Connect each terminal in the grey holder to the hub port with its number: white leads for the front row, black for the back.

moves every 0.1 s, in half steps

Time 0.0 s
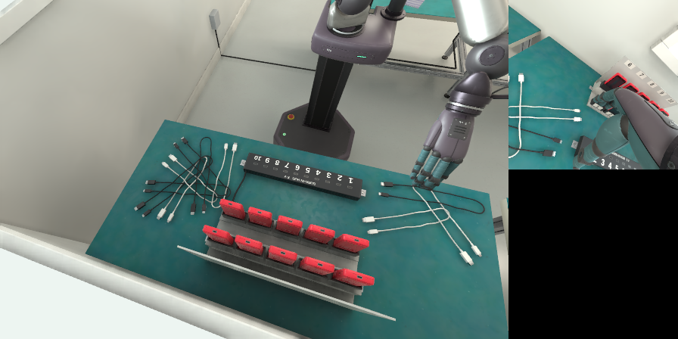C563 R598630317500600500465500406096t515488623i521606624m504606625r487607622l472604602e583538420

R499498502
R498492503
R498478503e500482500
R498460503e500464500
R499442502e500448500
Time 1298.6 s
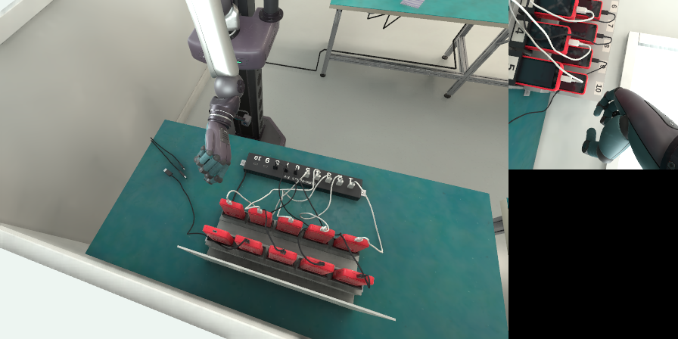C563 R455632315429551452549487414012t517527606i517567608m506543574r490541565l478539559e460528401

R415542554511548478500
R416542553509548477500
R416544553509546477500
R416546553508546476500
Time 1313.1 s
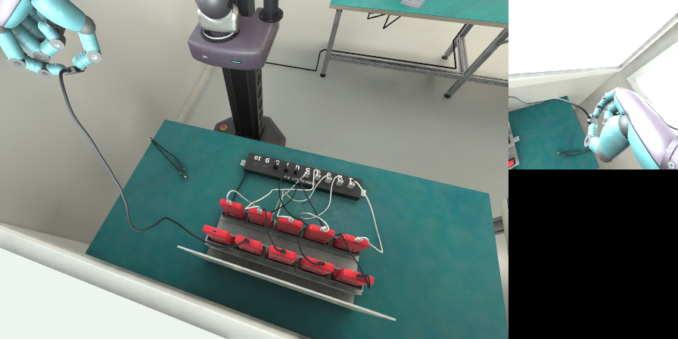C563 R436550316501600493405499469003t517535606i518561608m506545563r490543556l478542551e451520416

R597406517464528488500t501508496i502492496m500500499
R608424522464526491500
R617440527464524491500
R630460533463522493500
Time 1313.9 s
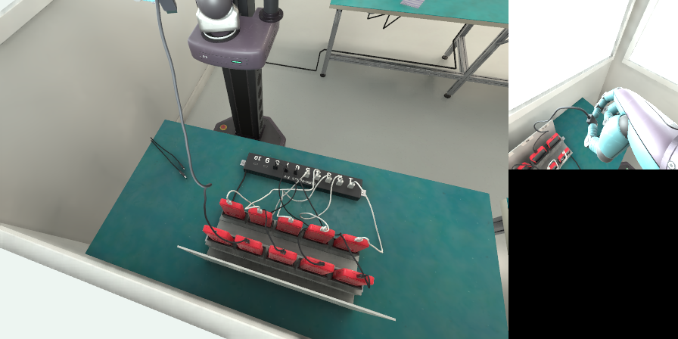C563 R475537323502590456400499493003t517535606i519561608m506545562r490543556l478542551e462516425

R630530556462520497500
R617546561466518500500
R604560564471516499500
R589576568476514499500
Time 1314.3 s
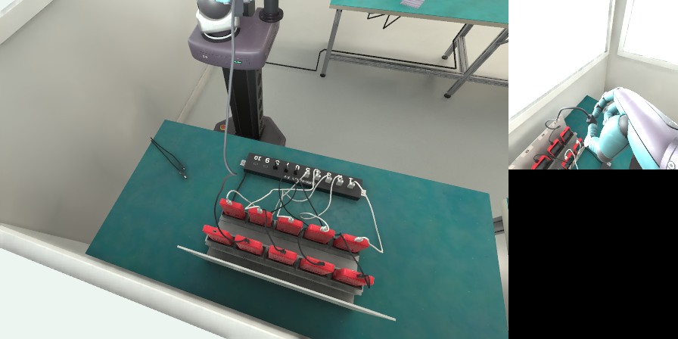C563 R493543331498581441400499503003t517535606i519561608m506545562r490543556l478542551e465514430

R577590571480514500500
R563606576482514501500e520498517
R554618582483514500500e520498510
R547626584483514500500e522502504
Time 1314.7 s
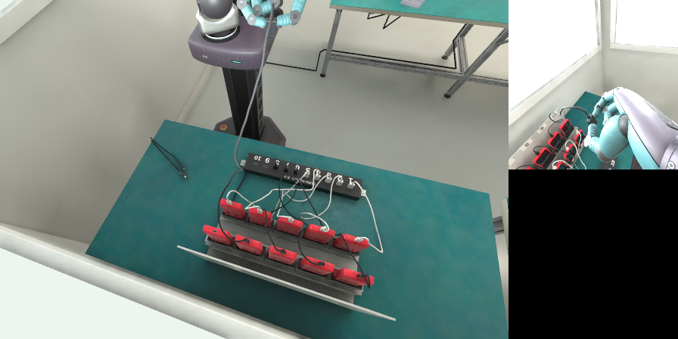C563 R503559341493574433401499510003t517535606i519561608m506545562r490543556l478542551e468514432

R541630582484514501500
R536634576483514503500t501510495i501490495
R532636568483514503500t501512493i501488493
R523638557486512502500t502514492i502486492
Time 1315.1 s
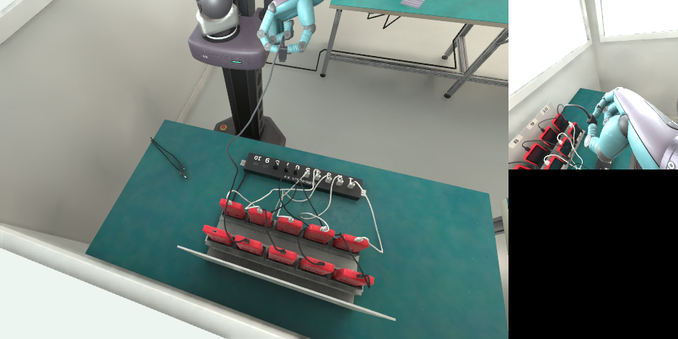C563 R509579352487568428402499517003t517535606i518561608m506545562r490543556l478542551e472515430

R515636543486510502500t502516491i503485491
R504634528490508500500t502518490i503483490
R497630515493506500500t502516491i503485491
R488630503t501511494i501489494r500501499l500500499
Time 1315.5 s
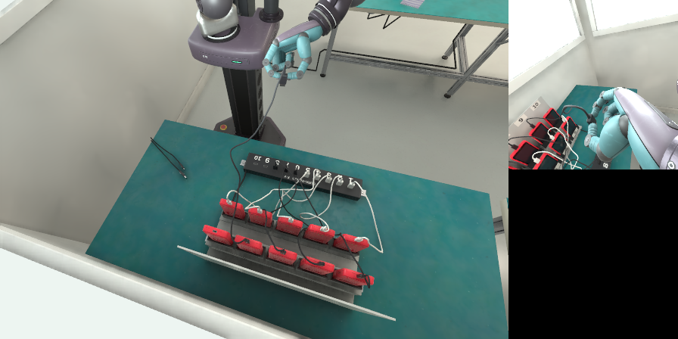C563 R510600356483563424402500522003t517536606i521562608m506545562r490543556l478542551e479519421

R482630494498504499500t501508496i499491495
R476632485
R471632479500504500500i501491495
R467632473498504499500t501510494i501490494l500500501
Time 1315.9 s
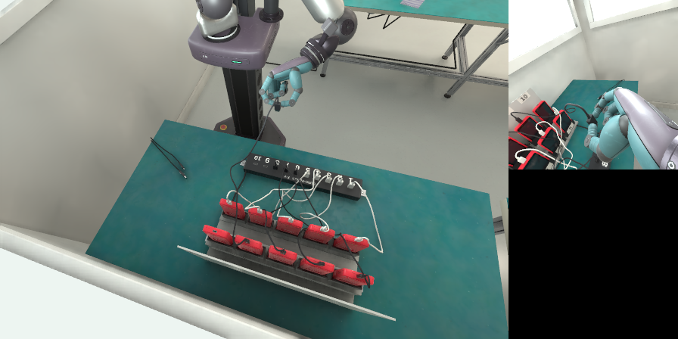C563 R506620353482563424403500524003t517535606i518561608m506545562r490544555l478542550e486526411

R467632471t502512493i502488493
R467632471498502499500t502514492i503486492
R467632471498502499500t502516491i503485491l501500500
R469632472498504499500t502517489i502484489
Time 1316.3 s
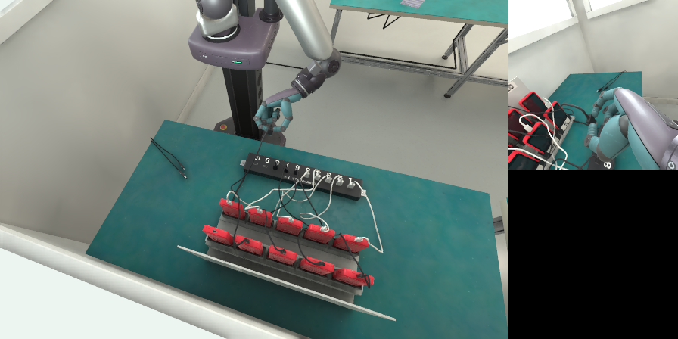C563 R502640348481562424403500525003t518535606i523561608m506545562r490544555l478542551e492536400

R471630476
R476616482t502518489i499483489
R483600490
R491584496
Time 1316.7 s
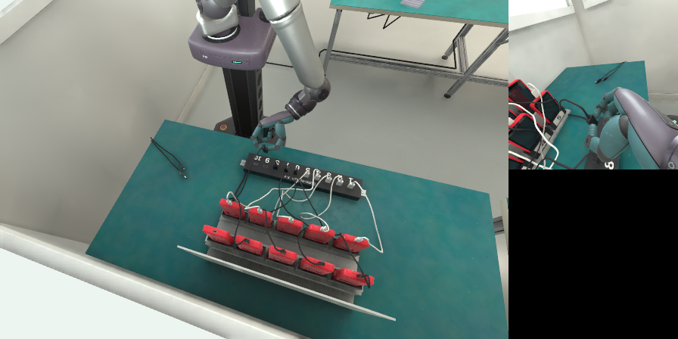C563 R498657345480562424404501527003t517535607i518561608m506545562r490544555l478542551e497549390

R496578499
R497576500t503515491i503486492
R499572502t502511494i502491495
R498554503t501509495i501492496
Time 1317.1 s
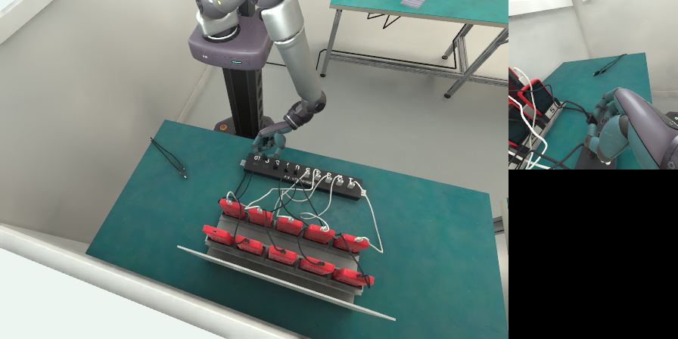C563 R498669345480562424404501527003t517535607i519561608m506545562r490544555l478542551e501559386

Rt501509495i501492496
R498512503
hold
hold
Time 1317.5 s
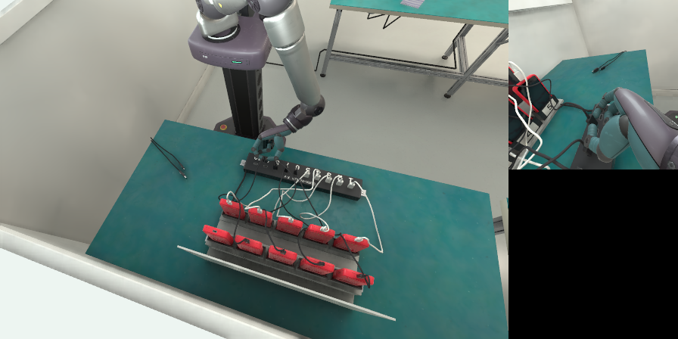C563 R498672345480562424404501526004t517534606i518561608m506545562r490544555l478542551e502562385

hold
hold
R499506502486500502500
R499512502474498505500
R499522502468498506500
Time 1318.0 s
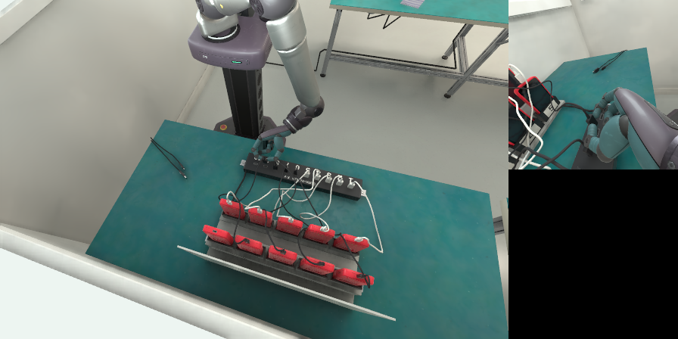C563 R498673345479556420403501526004t517534606i518561608m506545562r490544555l478542551e504564385

R502524501470498507500
R499518502
R499510502
R499504502494500501500
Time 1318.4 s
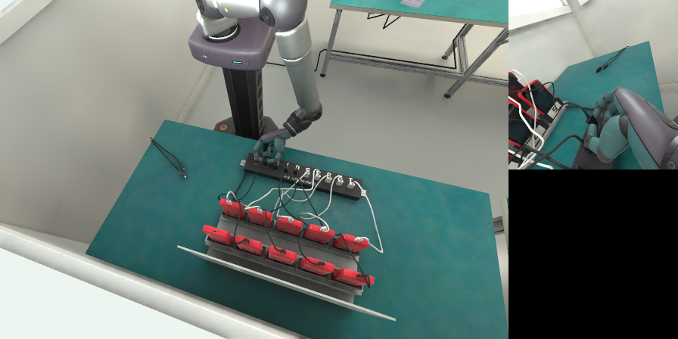C563 R498675344478547414403502525004t517534606i518561608m506545562r490544555l478542551e509570386

hold
hold
hold
R498502503501494498500
R498504503502490497500
